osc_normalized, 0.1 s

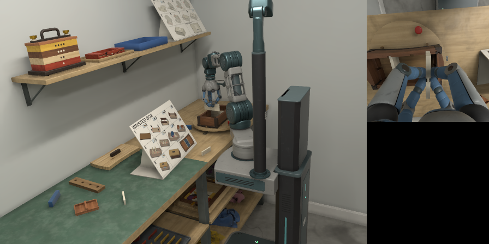R 425 -373 170, 0 1 -100, 76 64 1, 12, tips 0 -15 156, 16 0 156, 0 16 156, -15 0 156. Base. Camera -485 1410 817, 50 -79 -35, -86 -51 -9

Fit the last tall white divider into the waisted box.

[0.026, -0.070, -0.043, -0.006, 0.006, 0.032, 1.00, 0.000, 0.000, 0.000, 0.000, 0.000, 0.000, 0.000, 0.000, 0.000, 0.000, 0.000, 0.000, 0.000, 0.000, 0.000]
